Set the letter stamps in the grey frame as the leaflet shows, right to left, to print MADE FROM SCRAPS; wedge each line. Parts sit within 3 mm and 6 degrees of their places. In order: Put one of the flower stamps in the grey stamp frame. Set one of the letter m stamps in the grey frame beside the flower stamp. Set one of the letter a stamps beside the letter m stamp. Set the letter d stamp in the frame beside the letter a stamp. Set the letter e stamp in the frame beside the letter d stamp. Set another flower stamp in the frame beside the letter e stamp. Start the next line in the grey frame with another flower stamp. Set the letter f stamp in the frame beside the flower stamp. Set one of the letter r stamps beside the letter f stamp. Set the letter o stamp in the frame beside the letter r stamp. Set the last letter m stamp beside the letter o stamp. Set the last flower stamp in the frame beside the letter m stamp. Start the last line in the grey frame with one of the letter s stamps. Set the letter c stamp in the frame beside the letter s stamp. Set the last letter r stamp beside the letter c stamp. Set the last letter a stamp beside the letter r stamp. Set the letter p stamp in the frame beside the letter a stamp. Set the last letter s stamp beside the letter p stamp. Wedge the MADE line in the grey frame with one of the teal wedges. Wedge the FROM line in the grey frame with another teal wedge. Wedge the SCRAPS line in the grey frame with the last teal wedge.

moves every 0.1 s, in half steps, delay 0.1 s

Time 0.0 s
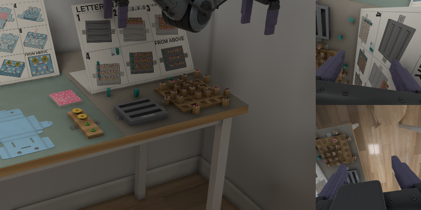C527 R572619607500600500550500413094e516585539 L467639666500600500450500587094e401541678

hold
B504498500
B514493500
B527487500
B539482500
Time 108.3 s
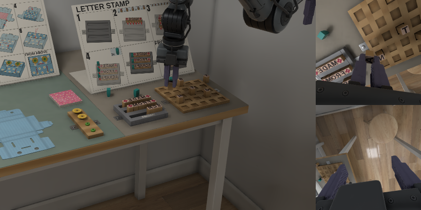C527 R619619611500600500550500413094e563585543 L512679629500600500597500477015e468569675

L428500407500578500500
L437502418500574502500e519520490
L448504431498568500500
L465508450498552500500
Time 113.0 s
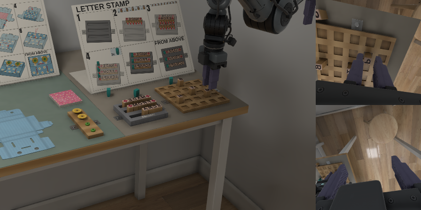C527 R619619611500600500550500413094e563586543 L548684644500600500550500414024e494568667

L500516502
L500522500
L500526500500500500484
L498516500
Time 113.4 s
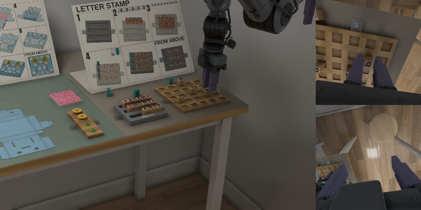C527 R619619611500600500550500413094e563586543 L548687644500600500550500414024e495570666

L500504500
hold
hold
hold
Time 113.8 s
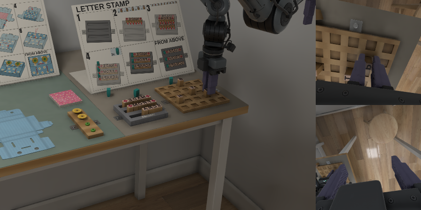C527 R619619611500600500550500413094e563586543 L548689644500600500550500413015e495571665

L500498500
L500488500
L500476500500498500500
L498464500500492500500
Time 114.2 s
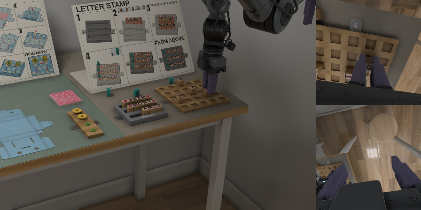C527 R619619611500600500550500413094e563586543 L548687644500600500550500414015e495570666

L492458495500484502500
L481466486500464502500
L468478477500442500500
L449490465502422500500
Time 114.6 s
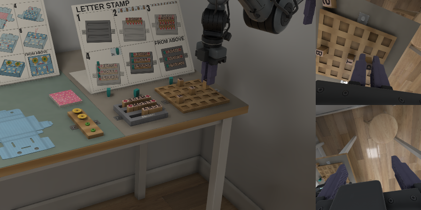C527 R619619611500600500550500413094e563586543 L545679642500600500568500426015e491568669

L438496456502406500500
L434500452500400500500e449522503
L432502451500398500500e452520501
L432502449500398500500e452524499
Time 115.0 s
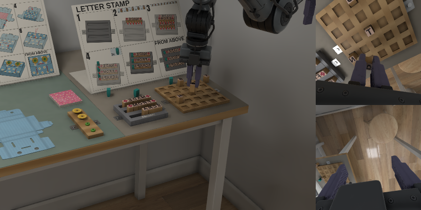C527 R619619611500600500550500413094e563585543 L529678631500600501600500499015e478573671

L430500449500398500500e450526497
L430500449500398500500e450524493
L432500449498400500500e453522491
L432500449498400500500e453522490
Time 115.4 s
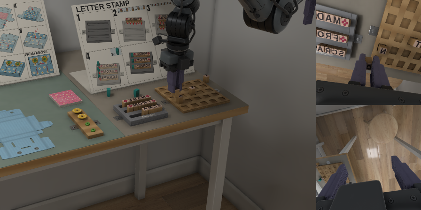C527 R619619611500600500550500413094e563585543 L516678621500600500578500563015e469577670

L430500451500398500500e453522488
L430500451500398502500
L434502452500400500500
L440504456500406500500
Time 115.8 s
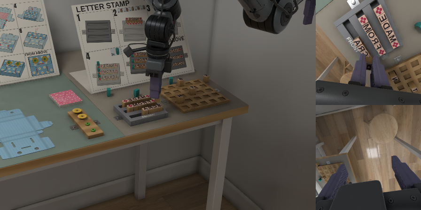C527 R619619611500600500550500413094e563585543 L500678610500600500511500599015e458582667

L451504463500416500500
L466508475500436500500
L477510484500458500500
L489506493500478500500
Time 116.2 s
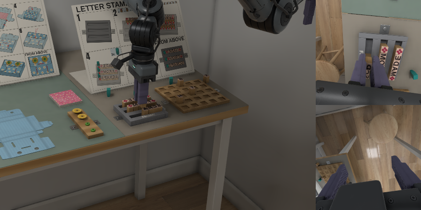C527 R619619611500600500550500413094e563585543 L491680602500600500455500589015e449586663

hold
hold
L502514500
L500526502e504500500
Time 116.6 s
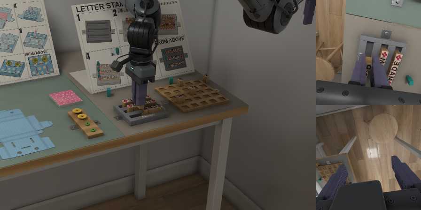C527 R619619611500600500550500413094e563585543 L490681602500600500450500587015e447586663

L500526500
L502524500
L500522500
L500518500
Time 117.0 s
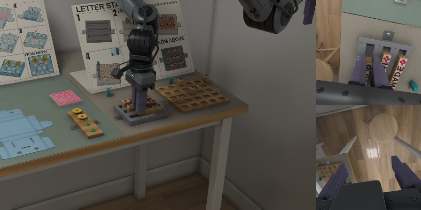C527 R619619611500600500550500413094e563585543 L490687602500600500450500587015e448587662

L502514500
L502510500
L500506500
hold
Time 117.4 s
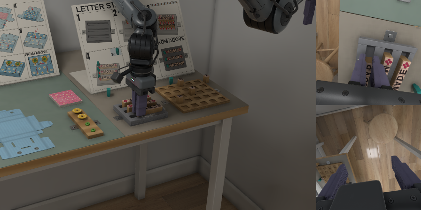C527 R619619611500600500550500413094e563585543 L490689602500600500450500587015e448588661

hold
L500504500500500500510
L500504500500500500509
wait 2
L500490500
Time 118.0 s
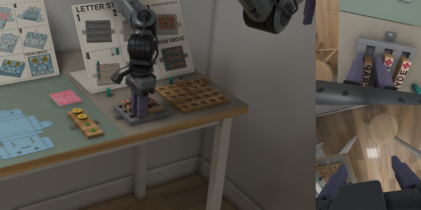C527 R619619611500600500550500413094e563585543 L490690602500600500450500587025e448588661

L500472500
L503466506500498500500
L510470517
L525478533500496500500
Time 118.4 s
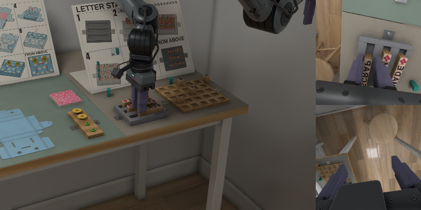C527 R619619611500600500550500413094e563585543 L490685603500600500450500586024e447587662

L539488550500494500500
L556496568500492500500e524482518
L567498583500490502500
L574498591500490500500
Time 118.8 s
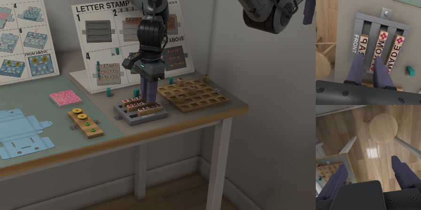C527 R619619611500600500550500413094e563585543 L499682613500600500446500584024e450583666

L574500593500490500500
L574502593500490500500
L576500592500490500500
L574500593500490500500e546490506
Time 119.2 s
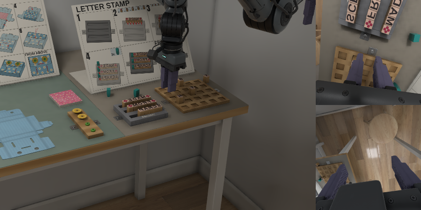C527 R619619611500600500550500413094e563586543 L515682634500600500439500579024e456581668

L574500593502490500500
L576498594502492500500
L574500591500492500500
L568502585500490500500
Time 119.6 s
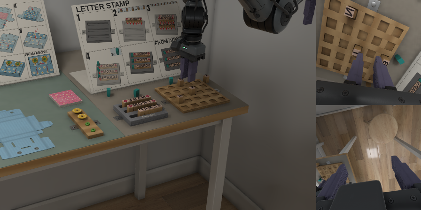C527 R619619611500600500550500413094e563585543 L532682655499600500434500575024e468579669

L559502574500490498500
L545506556502492498500
L528512539502496500500
L518512522502498500500
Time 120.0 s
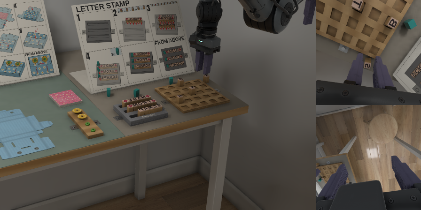C527 R619619611500600500550500413094e563585543 L545682671500600500429500570024e480579666

hold
hold
hold
L498514500
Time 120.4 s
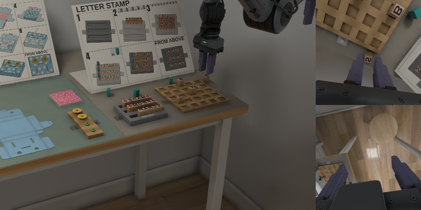C527 R619619611500600500550500413094e563585543 L547684674500600500428500569024e483579665

L498526500
L498530500
L500526500500500500484
L500516500
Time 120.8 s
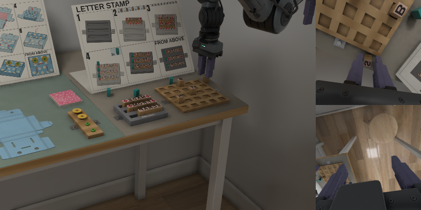C527 R619619611500600500550500413094e563585543 L547689674500600500428500569024e485581663

hold
hold
hold
hold
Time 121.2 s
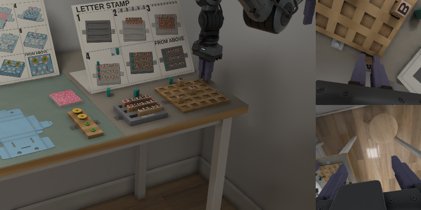C527 R619619611500600500550500413094e563585543 L547691674500600500428500569015e485582662

L500498500
L500486500
L498472500
L496458498e484478523
L493452491
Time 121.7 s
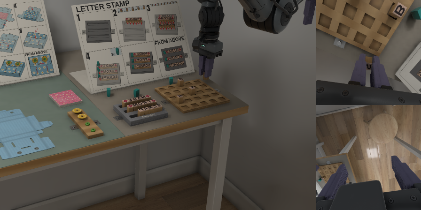C527 R619619611500600500550500413094e563585543 L547686674500600501428500569015e484581664

L482460476498504500500
L466476457498506500500
L448490437500506500500
L437496424500508500500
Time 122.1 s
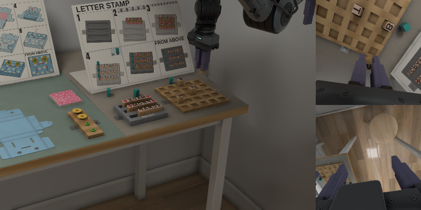C527 R619619611500600500550500413094e563585543 L541679667500600500430500571015e476577668

L430500415500510502500
L428502413498510502500
L428502413498508500500
L428500413500508500500e458500500
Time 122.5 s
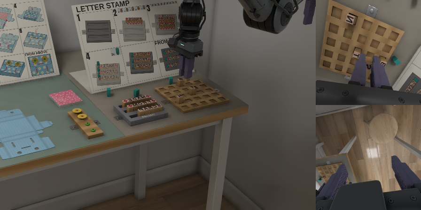C527 R619619611500600500550500413094e563585543 L526678648500600500435500576015e463578670

L428500411500510500500e466500499
L430500411498510500500
L428500413498510500500
L428500413500508500500
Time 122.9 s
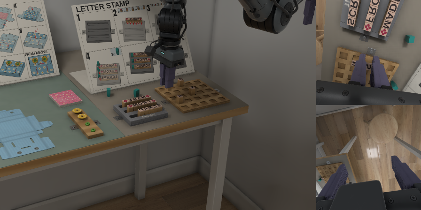C527 R619619611500600500550500413094e563585543 L510678628500600500441500581015e454579669

L428502413500508500500
L430502413500508500500
L437502424500508502500e485518485
L448504437500508502500e491516487
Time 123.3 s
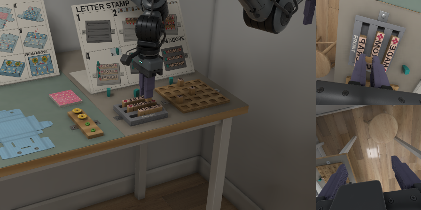C527 R619619611500600500550500413094e563585543 L493679609500600500446500584015e448583666

L466508457500506500500
L477510472498504500500
L489506485
hold
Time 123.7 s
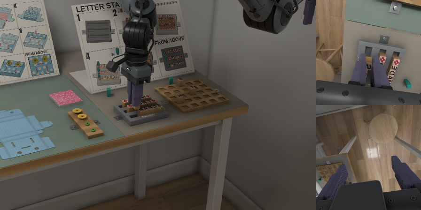C527 R619619611500600500550500413094e563585543 L486680600500600500450500586015e446586663

hold
hold
L500514502
L502526502
L500526500
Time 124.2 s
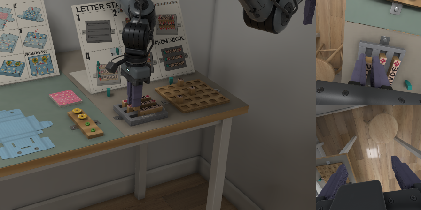C527 R619619611500600500550500413094e563585543 L486682600500600499450500586015e445586663

L500522500
L500520500
L502518500
L502516502
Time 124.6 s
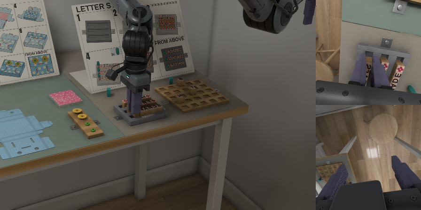C527 R619619611500600500550500413094e563585543 L486687600500600499450500586015e445587662

L500512502
L500506500
hold
L500504500502500500500
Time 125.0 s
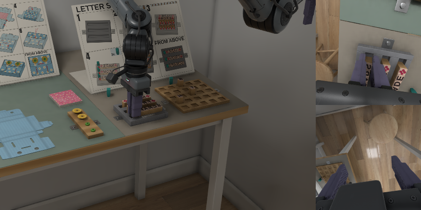C527 R619619611500600500550500413094e563585543 L487689600500600500450500586015e446588661

hold
hold
L500504500500500500510
L500504500500500500509
hold
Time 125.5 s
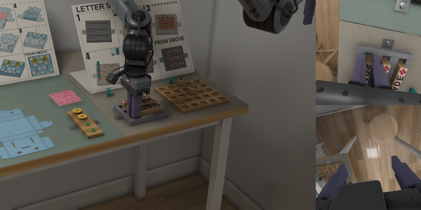C527 R619619611500600500550500413094e563585543 L487689600500600500450500586015e446588661

hold
L500496500
L500482500
L502468502
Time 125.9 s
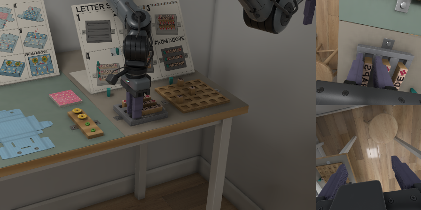C527 R619619611500600500550500413094e563585543 L487689600500600500450500586024e446588661

L505468511500504500500e503486512
L510474525500506500500e506482517
L518482546500510500500
L526492565500514500500
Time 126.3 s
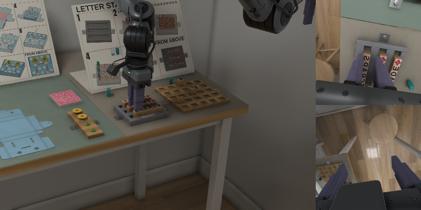C527 R619619611500600500550500413094e563585543 L488683603500600500452500588024e446585664

L534496584500518500500
L539500596500520502500
L541500602500518502500
L543500602500518500500
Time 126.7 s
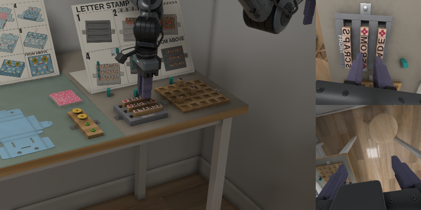C527 R619619611500600500550500413094e563585543 L495682621500600500464500593024e446577669

L543500602500520500500
L543500602500520500500
L543500602500520500500e519478514
L541500600500520500500e523482512
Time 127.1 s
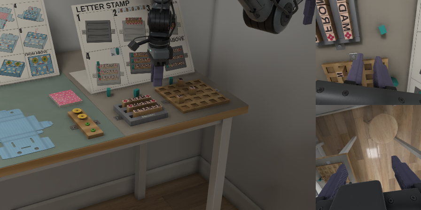C527 R619619611500600500550500413094e563585543 L506682647500600500480500598024e449570674

L536502588500518500500e521490508
L529506573500516500500e522496504
L521510552502512500500
L515510534502508498500
